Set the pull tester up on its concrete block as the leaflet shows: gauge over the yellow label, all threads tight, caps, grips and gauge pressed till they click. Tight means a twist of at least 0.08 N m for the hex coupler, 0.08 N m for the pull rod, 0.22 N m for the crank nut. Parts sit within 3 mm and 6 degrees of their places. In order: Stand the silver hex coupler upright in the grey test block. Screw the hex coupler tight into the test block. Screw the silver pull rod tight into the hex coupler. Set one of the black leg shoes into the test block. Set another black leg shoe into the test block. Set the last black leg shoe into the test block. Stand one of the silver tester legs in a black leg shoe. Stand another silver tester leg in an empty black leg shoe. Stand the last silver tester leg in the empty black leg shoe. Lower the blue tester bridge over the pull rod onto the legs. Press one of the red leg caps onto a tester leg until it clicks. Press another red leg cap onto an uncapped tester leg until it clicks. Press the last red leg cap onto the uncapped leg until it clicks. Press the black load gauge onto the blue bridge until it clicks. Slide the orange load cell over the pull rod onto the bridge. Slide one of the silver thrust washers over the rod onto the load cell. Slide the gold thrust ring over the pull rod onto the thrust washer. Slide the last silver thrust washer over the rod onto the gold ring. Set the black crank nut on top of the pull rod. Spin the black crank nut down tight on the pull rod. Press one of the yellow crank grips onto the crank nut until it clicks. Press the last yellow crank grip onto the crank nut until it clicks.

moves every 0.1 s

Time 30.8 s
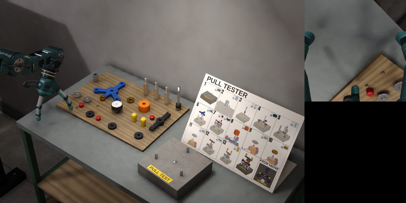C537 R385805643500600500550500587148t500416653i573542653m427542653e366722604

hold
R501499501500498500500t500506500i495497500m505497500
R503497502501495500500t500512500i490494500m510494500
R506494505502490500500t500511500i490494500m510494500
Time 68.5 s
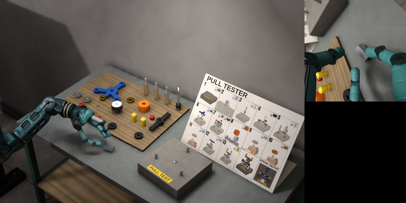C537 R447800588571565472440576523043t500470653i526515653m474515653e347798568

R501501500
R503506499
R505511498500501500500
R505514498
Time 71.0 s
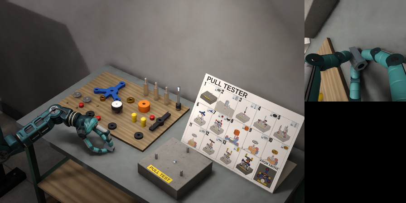C537 R451810586570565472439576524022t500482650i519511651m483510651e348798569

R503495498504501510500
R504494498506500514500
R506494498507500517500m507496497
R507493498508500519500
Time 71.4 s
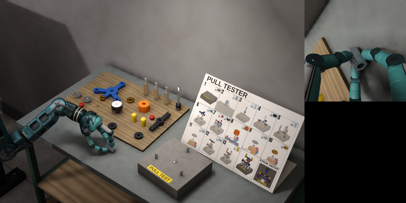C537 R452809586559577476429564529022t500483650i519511651m483510651e355798573

R507493498509500521500
R508494497509500522500
R509495496509500522500
R509496496509500522500i493496496
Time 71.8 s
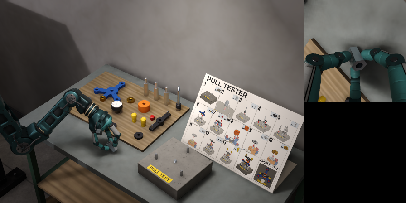C537 R455807585533594487413535536021t500483650i518510651m484509651e372794578

R508496497509500521500
R508497497508500520500
R507498497507500517500i494496497
R505498497506500514500
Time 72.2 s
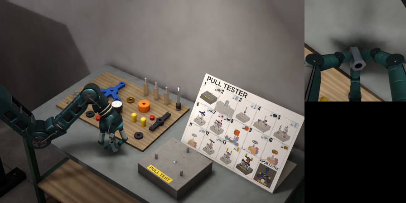C537 R458806584500600500407500538021t500483650i518510651m484509651e389787578

R503499498504500509500
R502499499502500506500m507495496
Rm507495497
Rm507495497
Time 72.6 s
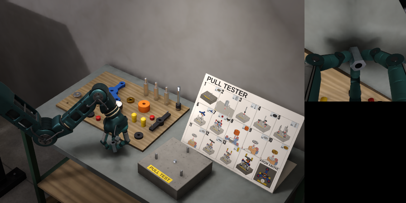C537 R458806583490599504408489537021t500483650i518510651m484509651e394783577

Rm506495497
Rt500502499m506495497
R500500500501500501500i495496498m506495497
R502502499504500507500i495496498m506495497
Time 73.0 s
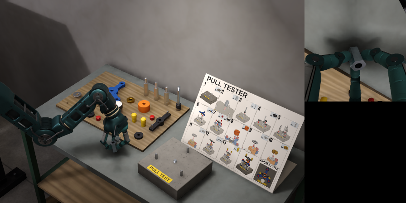C537 R458806584490599504408489537021t500483650i518510651m484509651e394783577

R504504498507500512500i495496497m506495496
R504506498506500511500i494495497m506495496
R502506498504500507500t500501499i496497498m505496497
R500504500t500501500i499499500m501499500
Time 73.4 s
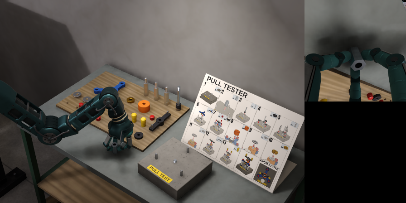C537 R459808583476596511410474536021t500483650i518510651m484509651e400779575

R499501500t500499500i501500500m499500500
Rt500498500i501501500m499501500
Rt500498500i502501500m498501500
Rt500497500i502501500m498501500
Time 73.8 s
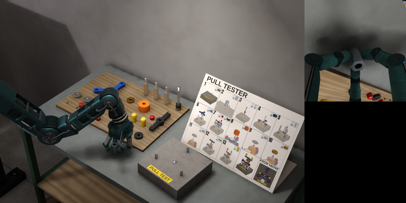C537 R459808583475596512411473536025t500481650i519511651m482510651e400780575

Rt500498500
Rt500497501m497502501
Rt500496502i502501501m497502501
R499499500498500496500t500496502i502501501m497502501
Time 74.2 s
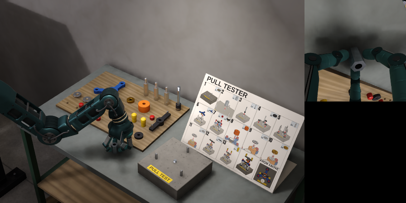C537 R459808583475596512411473536030t500478651i521512651m479512652e400780575

R498499501496501492500t500496502i502501501
R497499501494501488500
R497498502494501487500m499501500
R497498501494501488500t500499500
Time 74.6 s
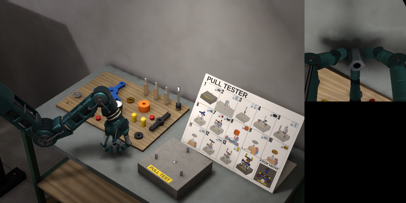C537 R459808583490599505408489538035t500474652i522513652m478513652e393784577

R498499501495500490500
R499500500497500494500
hold
hold
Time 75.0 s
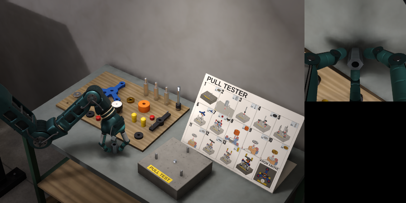C537 R458808583500600501408500539036t500473652i522513652m477513652e389787578

hold
Rt500505500i496498500m504498500
hold
Rt500505500
Rt500505500i496498500m504498500
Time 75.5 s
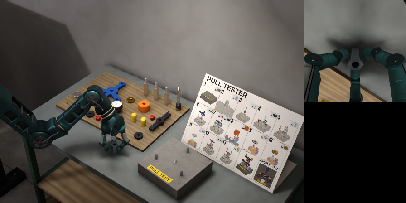C537 R458808583500600501408500539028t500478652i519511652m480511652e389787578

Rt500505500i496498500m504498500
Rt500505500i496498500m504498500
Rt500499500i496498500m504498500
Rt500504498i495497498m505497498
Rt500514493i484491491m516491491
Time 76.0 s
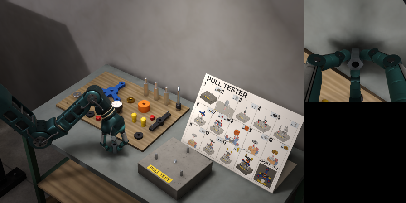C537 R458808583500600501408500539021t500482652i516509653m484509653e389787578

Rt500522488i475485482m525485482
Rt500523487i473484480m527484480
hold
Rm526485482
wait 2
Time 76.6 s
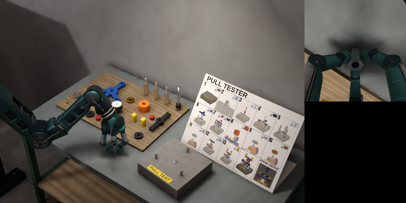C537 R458808583500600501408500539018t500483652i515509651m485509651e389787578

R500491500
R502482499
R509475495
R517472490
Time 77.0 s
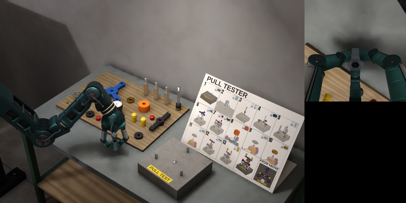C537 R460802582500600501408500539018t500483652i515509651m485509651e393784578

R528471482
R537472476499499500500
R540473471
R540472469
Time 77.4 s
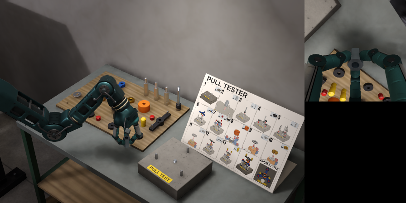C537 R474790573499600500408499538018t500483652i515509651m485509651e407774575

R538472467
R537472466
R533475467500499499500
R529477469
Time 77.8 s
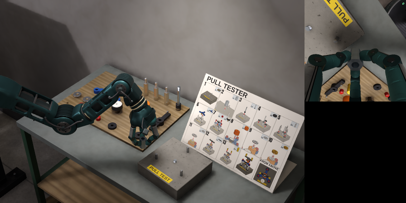C537 R489779559499600500407499538018t500483652i515509651m485509651e419759567

R521483475
R514488483
R507494492
R502497498
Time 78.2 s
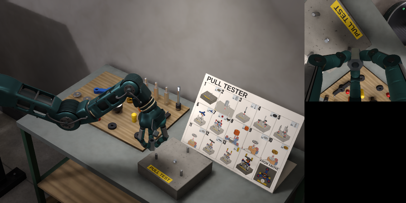C537 R496774551500600500407500537018t500483652i515509651m485509651e424750562

hold
hold
B500500502
B500500508
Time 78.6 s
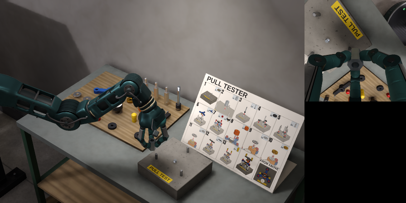C537 R496774552500600500407500537018t500483652i515509651m485509651e424751562

B499500518
B498500528
R499499502 B498500537
B498500546
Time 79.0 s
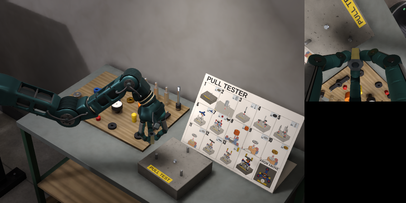C537 R495774563500600500405500530018t500483652i515509651m485509651e422751568

B498500554
R500499501 B497500561
B497500567
B497500572
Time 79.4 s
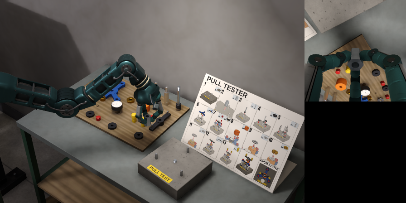C537 R490774589500600500401500514018t500483652i515509651m485509651e417751582

R499499500 B496500577
B496500580
B496500583
B496500584
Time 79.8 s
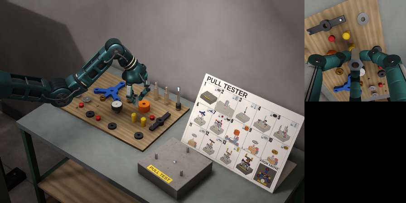C537 R477774622500600500400500490018t500483652i515509651m485509651e408751598

B496500585
B496500584
B496500582
B496500578
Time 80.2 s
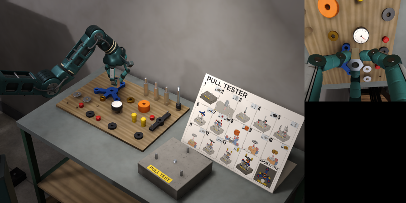C537 R458774648500600500405500469018t500483652i515509651m485509651e393751612

B497500573
B497500569
R500500500 B497500562
B497500555
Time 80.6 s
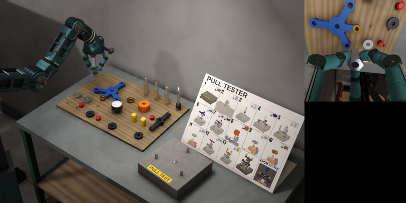C537 R431774672500600500415500448018t500483652i515509651m485509651e379751620

B498500547
R501499499 B498500540
B499500530
B499500521
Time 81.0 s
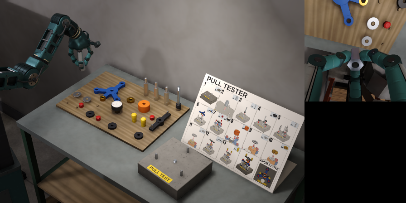C537 R416774681500600500421500438018t500483652i515509651m485509651e370751624

B500500511
R501499499 B497500503
B491500500
B481500499
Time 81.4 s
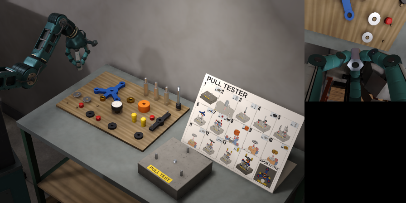C537 R414774682500600500423500437018t500483652i515509651m485509651e370751623

B471500500
B461500499
Rt500521488i474484481m526484482 B452500500
R501499498i474484481m526484482 B444500500
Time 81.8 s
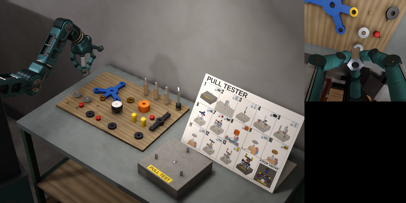C537 R422774669500600500423500437018t500483652i515509651m485509651e378750610

Ri474483481m526484482 B439500500
Ri474483481m526484482 B434500500
Ri474483481m526484482 B430500500
Ri474483481m526484482 B429500500
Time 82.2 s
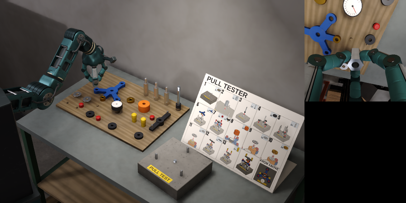C537 R437774646500600500423500437018t500483651i515509651m485509651e393751588

Ri474483481m526484482 B430500500
Ri474483481m526484482 B431500500
Ri474483481m526484482 B434500500
Ri474483481m526484482 B439500500
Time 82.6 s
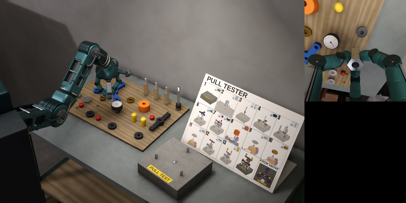C537 R454774622500600500423500437018t500483651i515509651m485509651e409751563

Ri474483481m526484482 B446500500
Ri474483481m526484482 B452500500
Ri474483481m526484482 B461500500
Ri474483481m526484482 B470500500
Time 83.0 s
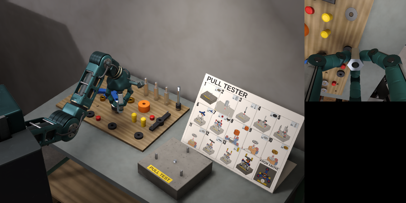C537 R465774604500600500423500437018t500483651i515509651m485509651e421751546

Ri474483481m526484482 B481500500
Ri474483481m526484482 B491500500
Ri474483481m526484482 B498500496
Ri474483481m526484482 B500500487
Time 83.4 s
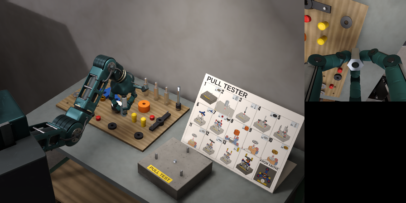C537 R468774600500600500423500437018t500483651i515509651m485509651e424751542

Ri474483481m526484482 B501500474
R502499498i474483481m526484482 B501500462
Ri474483481m526484482 B500500451
Ri474483481m526484482 B500500442
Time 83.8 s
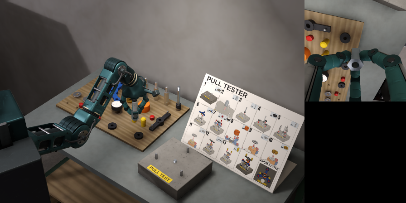C537 R482774592500600500416500445018t500483651i515509651m485509651e432751539

R501500499i474483481m526484482 B500500434
Ri474483481m525484482 B500500427
Ri474483481m525484482 B500500422
Ri474483481m525484482 B501500420
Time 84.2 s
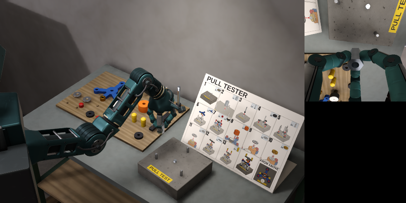C537 R507774571500600500407500463018t500483651i515509651m485509651e447751529

R500499499i474483481m525484482 B501500419
Ri474483481m525484482 B500500419
Ri474483481m525484482 B500500422
Ri474483481m525484482 B500500426
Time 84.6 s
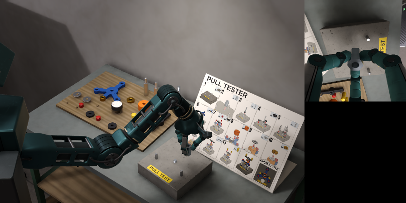C537 R530774541500600500401500486018t500483651i515509651m485509651e461751514

Ri474483481m525484482 B501500432
Ri474483481m525483482 B500500440
Ri474483481m525483482 B500500449
R499499501i474483481m525483482 B500500460
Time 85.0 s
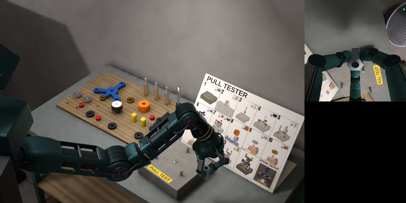C537 R542774515500600500400500504018t500483651i515509651m485509651e470751501

R499499501i474483481m525483482 B501500470
Ri474483481m525483482 B500500482
R499500502t500521489i474483481m525483482
R499500502i474483481m525483482
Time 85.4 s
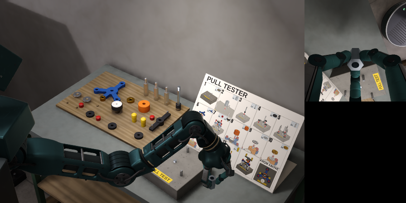C537 R545774506500600500401500510018t500483651i515509651m485509651e472751497

R499499501i474483481m525483482
Ri474483481m525483482
Ri474483481m525483482
Ri474483481m525483482
Ri474483481m525483482
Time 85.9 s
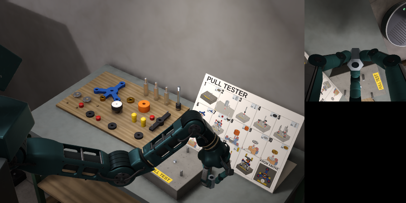C537 R544774507500600500400500510018t500483652i515509651m485509651e472751497

Ri474483481m525483482
Ri474483481m525483482
Ri474483481m525483482
Ri474482481m525483482
R498500506500499500500i474482481m525483482
R494500515500497500500i474482481m525483482
R489501528500494500500i474482481m525483482
R484502539500492500500i474482481m525483482
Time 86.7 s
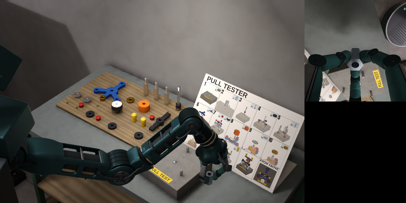C537 R542774513500600500400500506018t500483652i515509651m485509651e471752500

R478503547500490500500i474482481m525483482
R475503551500489500500i474482481m525483482
R472504551500489500500i474482481m525483482
R470503550500488500500i474482481m525483482
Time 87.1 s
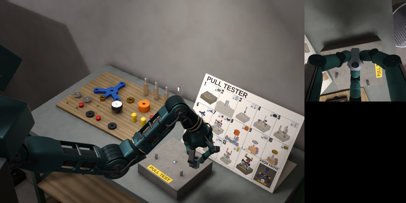C537 R532776533500600500400500490018t500483652i515509651m485509651e465756510

R469503547500489500500i474482481m525483482
R469502544500489501500i474482481m525483482
R474502534500491501500i474482481m525483482
R481502524501494500500i474482481m525483482
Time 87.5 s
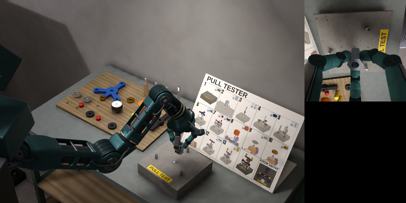C537 R521777550500600499403500476018t500483652i515509651m485509651e458759519

R490501513501497500500i474482481m525483482
R496500504i474482481m525483482
Ri475482481m525483482
Ri475482481m525483482
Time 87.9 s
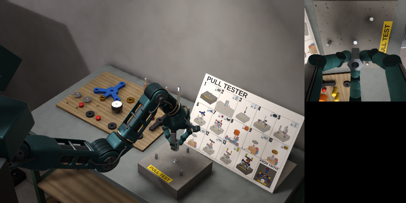C537 R517777555500600500404500472018t500483652i515509651m485509651e456760521

Ri475482481m525483482
R500505500i475482481m525483482
R500512500i475482481m525483482
R499521500i475482481m525483482
